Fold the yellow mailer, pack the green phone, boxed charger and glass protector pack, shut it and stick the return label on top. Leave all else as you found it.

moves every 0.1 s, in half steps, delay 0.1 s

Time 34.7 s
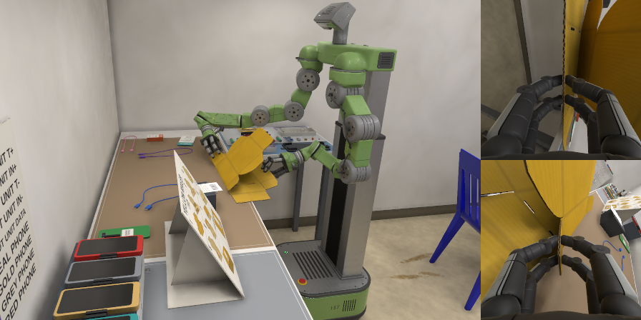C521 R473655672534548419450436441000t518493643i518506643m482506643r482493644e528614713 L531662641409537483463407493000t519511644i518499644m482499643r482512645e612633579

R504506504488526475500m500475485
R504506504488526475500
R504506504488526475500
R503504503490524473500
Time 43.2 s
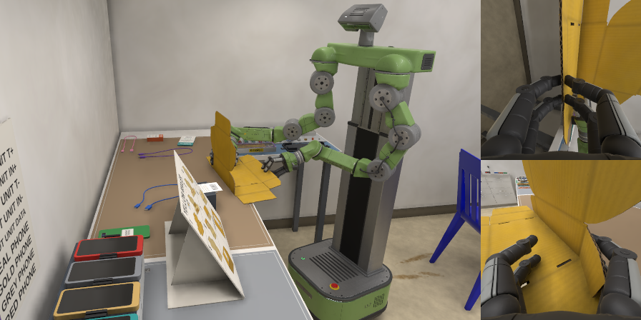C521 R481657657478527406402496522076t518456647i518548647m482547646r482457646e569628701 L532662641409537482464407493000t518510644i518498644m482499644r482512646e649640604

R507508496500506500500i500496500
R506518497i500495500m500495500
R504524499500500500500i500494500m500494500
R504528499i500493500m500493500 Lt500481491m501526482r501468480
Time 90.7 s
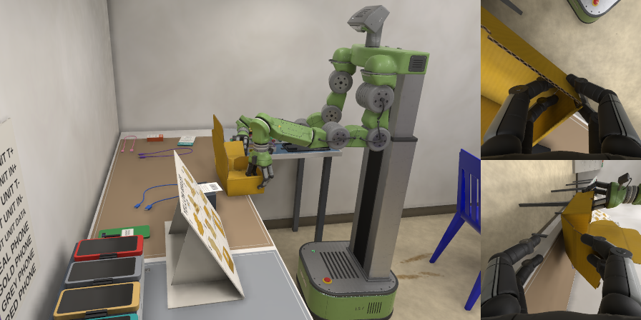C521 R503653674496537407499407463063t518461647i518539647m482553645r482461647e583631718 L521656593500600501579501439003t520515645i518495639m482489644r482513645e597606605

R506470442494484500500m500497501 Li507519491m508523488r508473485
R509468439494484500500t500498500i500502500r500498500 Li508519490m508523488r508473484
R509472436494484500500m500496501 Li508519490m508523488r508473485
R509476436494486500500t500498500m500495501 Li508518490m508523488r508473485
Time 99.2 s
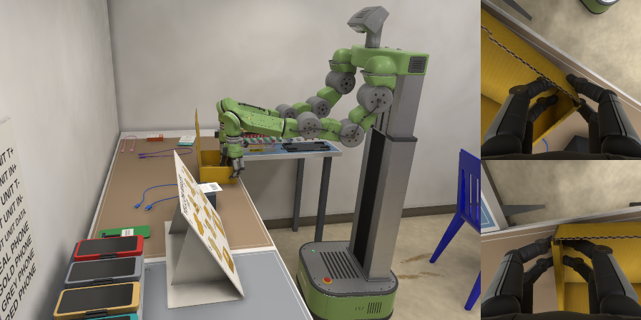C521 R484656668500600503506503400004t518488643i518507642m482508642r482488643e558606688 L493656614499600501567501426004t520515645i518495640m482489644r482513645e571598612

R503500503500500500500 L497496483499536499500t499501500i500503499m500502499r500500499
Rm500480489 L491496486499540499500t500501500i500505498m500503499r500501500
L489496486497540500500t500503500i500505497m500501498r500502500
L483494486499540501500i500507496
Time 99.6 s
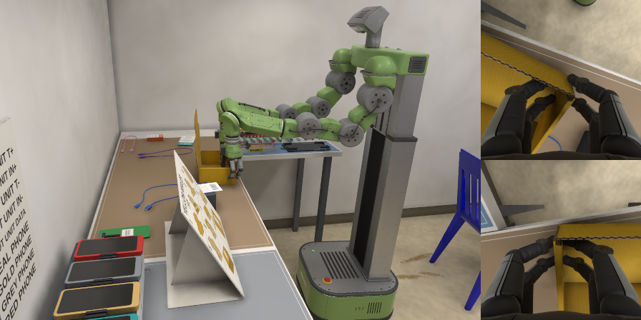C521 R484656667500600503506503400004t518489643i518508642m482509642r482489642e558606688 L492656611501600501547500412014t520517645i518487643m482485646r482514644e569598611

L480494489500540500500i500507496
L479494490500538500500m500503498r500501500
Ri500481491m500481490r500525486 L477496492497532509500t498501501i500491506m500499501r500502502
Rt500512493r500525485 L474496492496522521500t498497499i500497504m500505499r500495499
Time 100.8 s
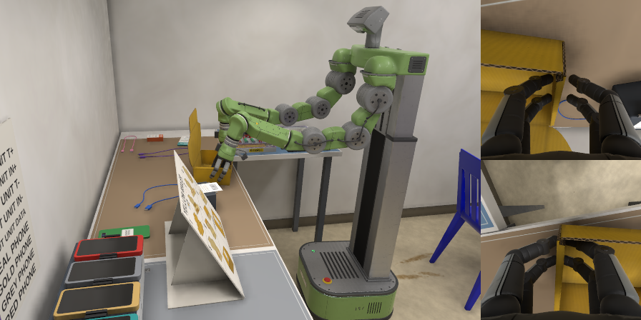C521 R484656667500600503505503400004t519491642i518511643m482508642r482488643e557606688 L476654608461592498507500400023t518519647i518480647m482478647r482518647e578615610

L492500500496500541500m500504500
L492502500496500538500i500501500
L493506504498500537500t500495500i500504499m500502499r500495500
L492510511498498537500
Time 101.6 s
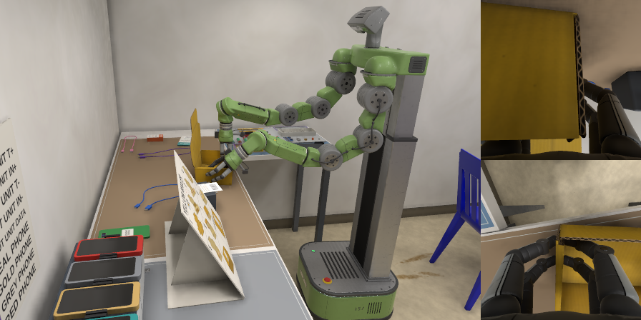C521 R484656667500600503506503400004t519490642i518510642m482508642r482488643e557605688 L471655610422562495507500400019t518515646i518480646m482483646r482515645e596632612

Lt500482491i500525487m500527485r500475486
Lt500482490m500527484r500475485
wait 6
L500498503
hold
L501498504i500521489m500527484
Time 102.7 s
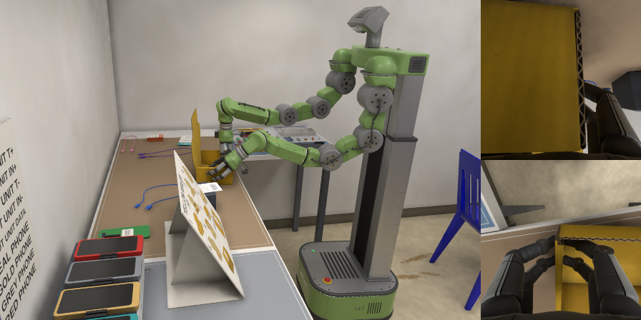C521 R484656667500600503506503400004t519490642i518509642m482508642r482488643e557606688 L471655610422562494507500400003t518510644i518491643m482489644r482508643e596632612

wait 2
L500508503t500485492i500517492m500524486r500479488
L500520503t500489494i500512495m500519490r500484492
L503528503t500492496i500508498m500515493r500488495
Rt500510495r500527483 L504540501t500494497i500504499m500512495r500491496
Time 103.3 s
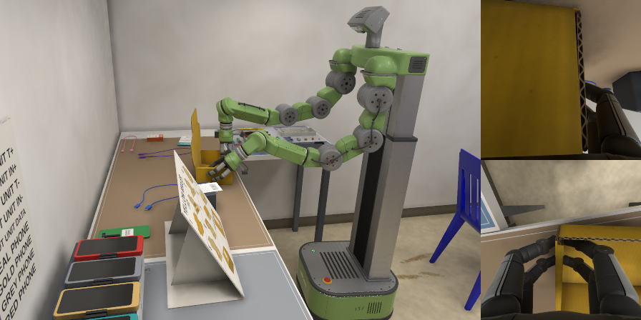C521 R485656668500600503506503400004t519490642i518509642m482508642r482488643e557606688 L471655610421561494507500400003t518510644i518491643m482489644r482509643e596632612

L503550500t500495498i500502500m500510496r500493497
L503558500t500496499i500506498m500508497r500494498
L503556500t500496499i500505498m500507497r500494498
Rt500509496 Lt501497499i500504498m500506498r500495498
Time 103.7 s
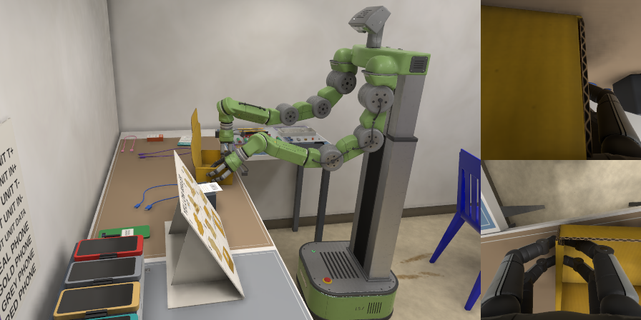C521 R485656668500600503505503400004t519490642i518510642m482508642r482488643e557605688 L471657611421561494507500400005t518512644i518490643m482489644r482510643e596632612

Li500503499m500505498r500495498
Li500502499
Lm500504499
Lt500497499r500495499
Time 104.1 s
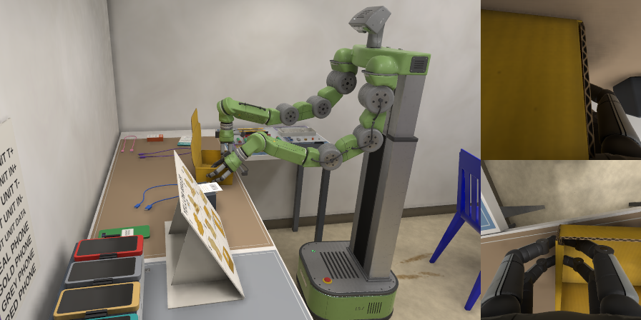C521 R485656668500600503505503400004t519490642i518510642m482508642r482488643e557605688 L471658611423563494507500400006t518512645i518491643m482489644r482511644e594631612

Rm500482491 Lr500496499
Li500502500
Li500501500m500503499
L500546497t500498499i500499500m500502499r500498499
Rr500528482 L500548497t500499499i500499500m500501499
L500550497t500499500i500498501m500501500r500499500
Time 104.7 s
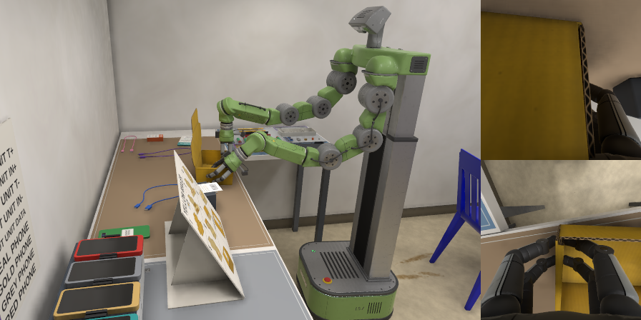C521 R485656668500600503505503400004t519490642i518510642m482508642r482488643e557605688 L471658611424564494507500400007t518513645i518490644m482489644r482511644e594631612

Lt500499500
L500548497t500498500i500500501m500502500r500498500
Lt500497500i500501500
hold
Lm500503500r500497500
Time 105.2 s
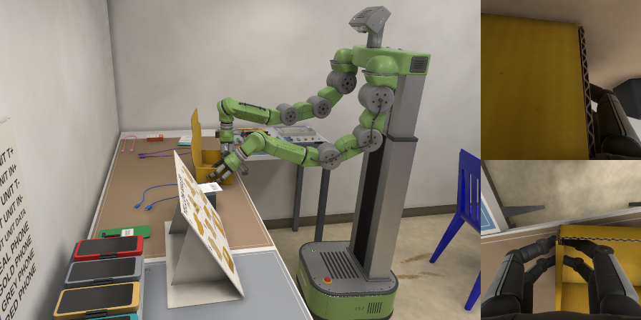C521 R485656668500600503505503400004t519490642i518510643m482508642r482488643e557605688 L471658611425565494507500400008t518513646i518489645m482488644r482511645e594631612

L499544499i500501500m500502500r500498500
L499530499t500499500i500501500m500501500r500499500
L499512499t500501500i500499500m500499500r500501500
L499496499t500502500i500498500m500498500r500502500
L499482499i500497500m500498499r500502499
Rm501481490 L501482499t500502499i500497500m500497499r500503499
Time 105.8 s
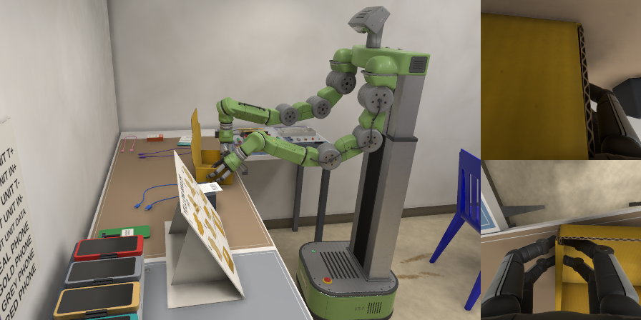C521 R485656668500600503505503400004t519490642i518510642m482508642r482488643e557605688 L471658611424565494508500400010t518514646i518488645m482487645r482513645e594631612

L503488500t500506500i500493501m500494500r500506500
Lt500510500i500489501m500490501r500510501
Rt500507497i500484492m500485493r500522488 L503494500500502500500t500509501m500491502r500509502
Rt500503499i500495498m500495498r500508497 L504484501501500487500i500493501m500493502r500507501
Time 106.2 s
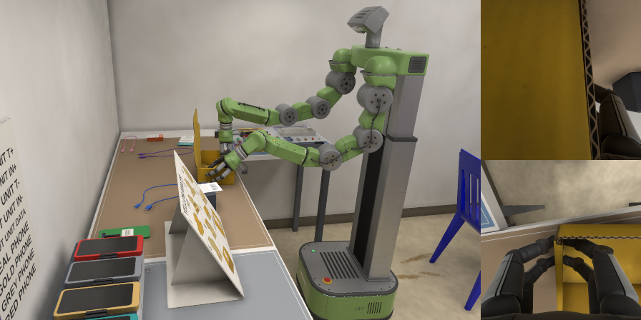C521 R484656667500600503506503400004t519489642i518509642m482508642r482489643e557606688 L471655610422562494507500400023t518520646i518482645m482482645r482519645e595632612

Rt500500499i500501500m500501500r500499500 L507468501503500475500i500496501r500504501
Rt500499500i500501500r500499500 L509458503502500466500
Rt500499500i500502500m500501500r500499500 L510460501504500462500m500499500
Rt500498500i500502500m500502500r500498500 L508462500502500460500m500499500
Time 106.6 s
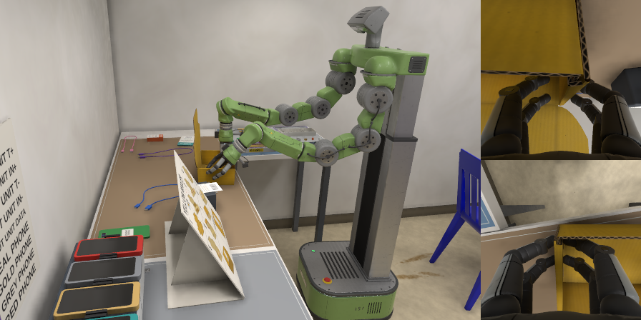C521 R484656668500600503506503400007t519488642i518511643m482510643r482487643e557606688 L472651611432573496507500400035t518526646i518475646m482475647r482525646e589626612

Rt500493501i500508501m500508501r500493501e497498500 L510468498502500460500e432436498
Rt500489503i500512503m500514503r500490502 L510476498502500460500
R501492501i500511503r500491502 L510480498504500462500
R501468501t500494502r500494502 L510480498504500462500
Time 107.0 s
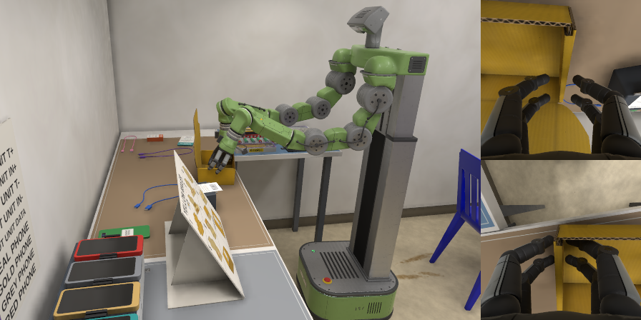C521 R484657668500600503506503400021t519481644i518518644m482517644r482481644e558606688 L474645610454589497507500400035t518526646i518475646m482474647r482525647e577613612

R501442501i500504501m500504501e490474499 L510480498502500463500
R500426503t500498501r500498501e484468496 L511480500502500463500
R492430509e480458500 L510484498502500463500e465444499
R465454522497498500500 L510486493502500463500e436418491
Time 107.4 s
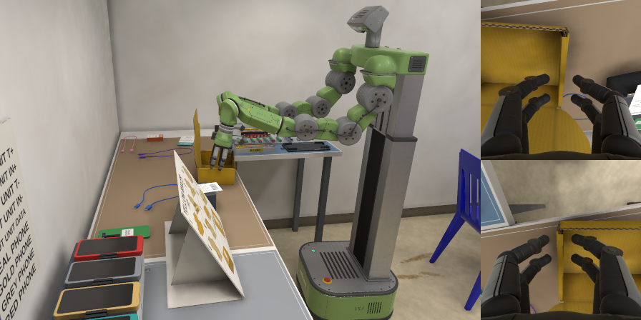C521 R484649668500600503506503400034t519475646i518525646m482525646r482475646e557602688 L476642610475597498507500400035t518526646i518475646m482474647r482525647e566597611

R442482533494498500500 L510492484502500466500
R449504529 L507502476501500479500
R475520517497500500500e482482507 L508524474e486504486
R496524504e494494503 L507528482e496526490
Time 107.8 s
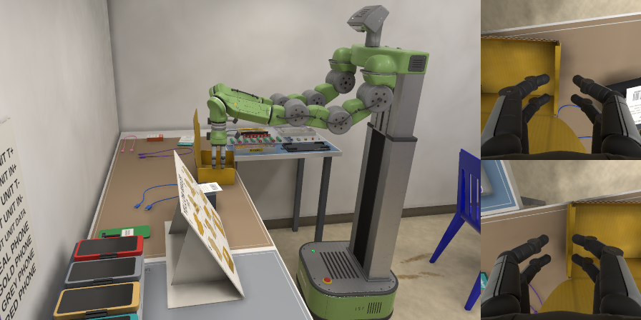C521 R475642673500600500507500400036t519474647i518525646m482525646r482475646e549592691 L478641607500600500507500400035t518526646i518475646m482474647r482525647e556583609

R504524501m500501501 L507528493
R507524501i500502501 L504516499
Rm500503502 L503516500
Ri500503502
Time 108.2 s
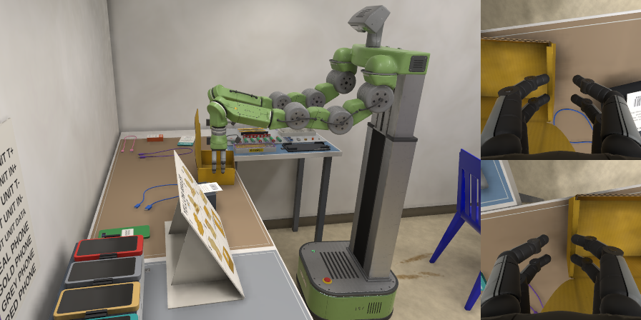C521 R474644673499600499507499400034t519474647i518524645m482524645r482475646e549591691 L479644605499600500507500400035t518526646i518474646m482474646r482525647e556587608

Ri500504502m500504502
Ri500504503
Ri500505503m500505502 Li500499501m500499502
R507518501 L504508499500500497500
R517490500500500497500i500505503m500505502e507518501 L514480500503500497500
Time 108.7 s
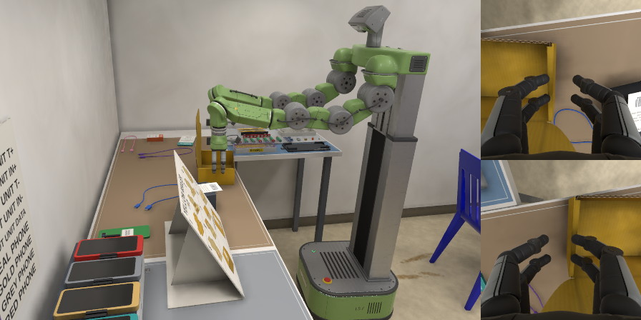C521 R474644673499600498507498400035t519474647i518524645m482524646r482475646e548591691 L479645605499600501507501400035t518526646i518474646m482475645r482525647e556587608

R525464500497500497500i500505503m500505502 L523454503504500499500
R523460500497500500500 L520454503504500501500i500501500
Ri500499499m500499499 L514474503
R510492501i500497498m500497499 L510492501m500500499
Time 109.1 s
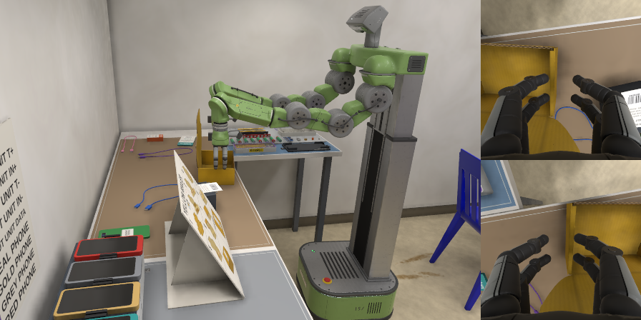C521 R476640673500600497507497400039t519474647i518529648m482529648r482475646e550594692 L480640605500600503507503400036t518526646i518473647m482473647r482526647e559586607

hold
L501500501m500500499
hold
hold
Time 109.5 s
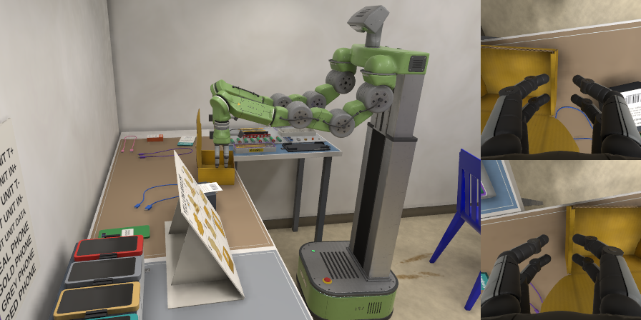C521 R477638673500600497507497400037t519474647i518526647m482527647r482475646e550593692 L482638606500600504507504400036t518526646i518474647m482474647r482526647e559586607

R507498501
hold
L506498500
hold
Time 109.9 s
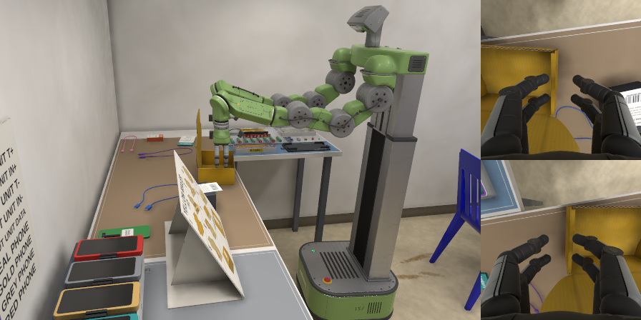C521 R477638673500600497507497400037t519474647i518526647m482526647r482475646e551593692 L482638606500600504507504400036t518526646i518474647m482474646r482526647e559585607

hold
R504498501
R504494501 L504494501
R504482501e497482500 L504480501e494482500
R504464501e496466501 L504464501e494464500
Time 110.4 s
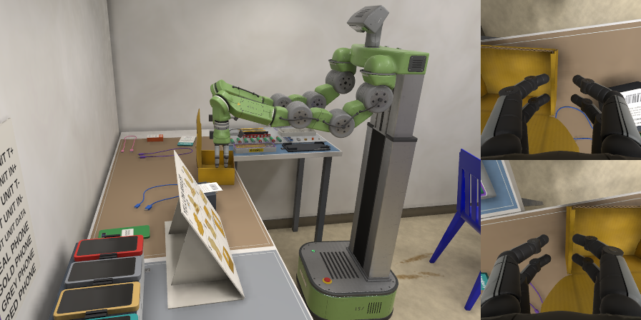C521 R477638673500600497507497400037t519474647i518526647m482526647r482475646e551593692 L482638606500600504507504400036t518526646i518474647m482474646r482526647e559585607

R504448501e496452501 L503448500500500500500e494452500
R507448501e496450501 L504448501e493452499
R504450501e497450500 L504450501e494452500
R504456501e496452501 L504456501e494454500
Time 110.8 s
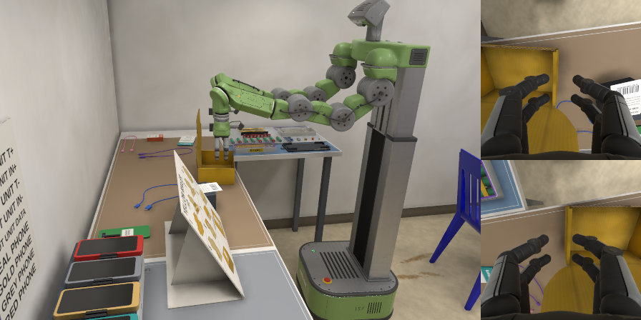C521 R477630673500600497507497400037t519474647i518526647m482526647r482475646e551585692 L482630606500600504507504400036t518526646i518474647m482474646r482526647e559577607

R503460500e496456501 L503462500e494458500
R504474501e497468500 L503474500e496468499
hold
hold
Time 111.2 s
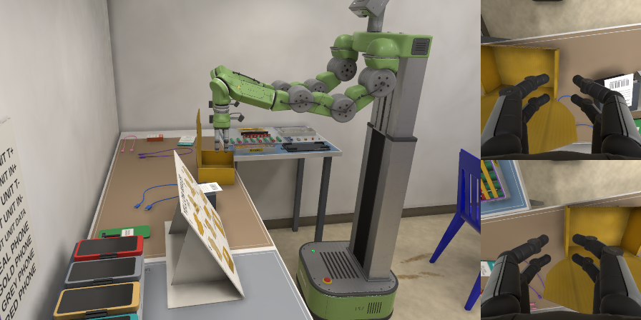C521 R477621673500600497507497400037t519474647i518526647m482526647r482475646e551577692 L482621606500600504507504400036t518526646i518474647m482474646r482526647e559569607

hold
hold
hold
R511460497500506500500t500494500i500506500m500505500r500494500 L532504473500494500500
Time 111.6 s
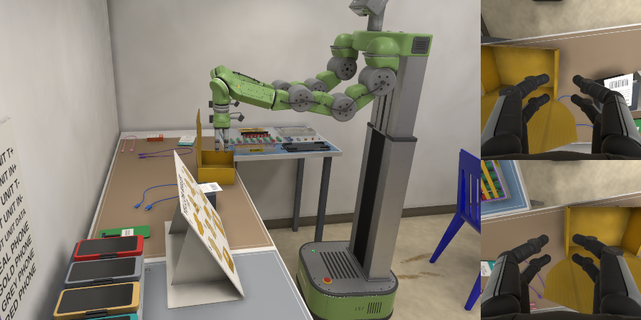C521 R477622673500600497507497400037t519474647i518526647m482526647r482475646e551577692 L482621606500600504507504400036t518526646i518474647m482474646r482526647e559569607

R518424496500514500500t500489500i500511500m500511500r500488500 L562510443499490499500
R523402491500516500500t500484500i500516500m500516500r500484500 L580514427497486500500
R524402490500516500500t500483500i500518500m500518500r500482500 L580512424497486500500
R523402491500518500500t500484500i500517500m500517500r500482500 L578514426499486499500
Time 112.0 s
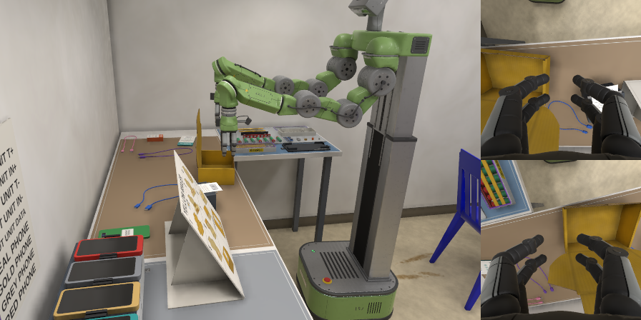C521 R479610672500600497499497400057t519463647i518536647m482536647r482465647e552570692 L491623596499600503513503401036t518526646i518474647m482474646r482526647e567575603

R523404494501518499500r500488500 L574516427500486497500
R521408496501518499500 L574516430499486499500
R518412496501516499500 L576516429499486499500
R514442497 L577514427499486499500
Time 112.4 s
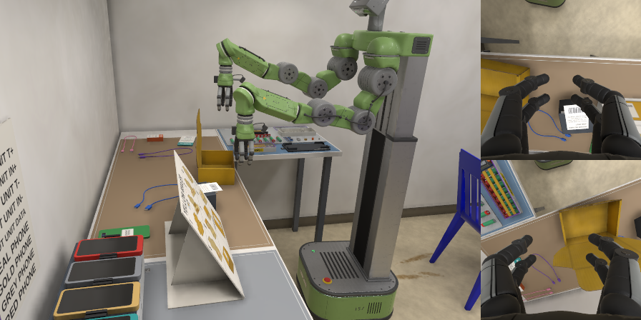C521 R483590670499600497487497401088t519448647i518552647m482552647r482448647e554554691 L506626581499600502522502403036t518526646i518474647m482474646r482526647e580581598

L577514427497486497500
L576514429497486497500
L573514429499486499500
L573514429499486499500
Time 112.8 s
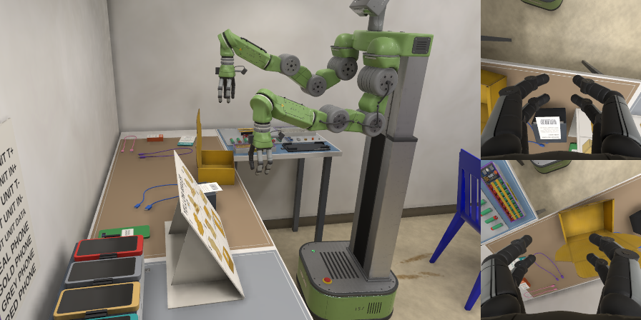C521 R485583669500600498483498402089t519448647i518552647m482552647r482448647e555546690 L519629568499600501531501405036t518526646i518474647m482474646r482526647e591586594

L570512434499488499500
L546506459499492499500
L521502484
hold
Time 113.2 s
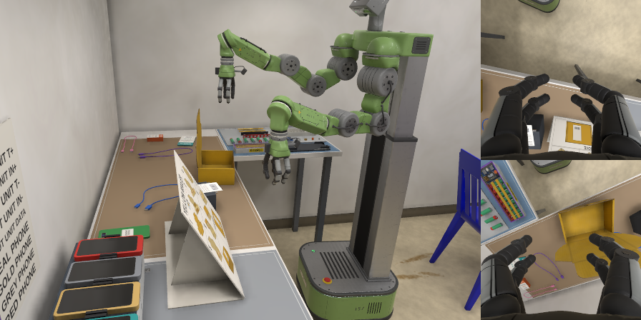C521 R484583669500600498483498401089t519448647i518552647m482552647r482448647e555546690 L533632554499600501539501408036t518526646i518474647m482474646r482526647e599589591

hold
hold
hold
hold
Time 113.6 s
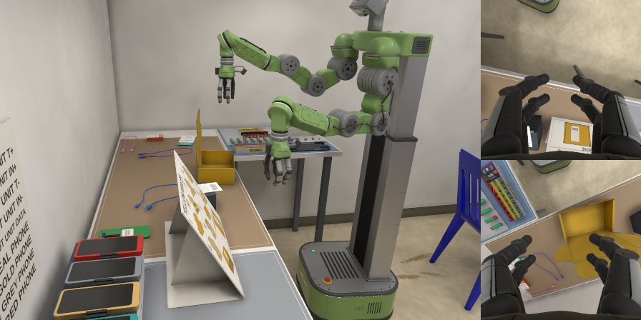C521 R484583670500600498483498401089t519448647i518552647m482552647r482448647e555547690 L534632553500600500540500408036t518526646i518474647m482474646r482526647e599589591

hold
R503498503
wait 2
B501500501
B505500505
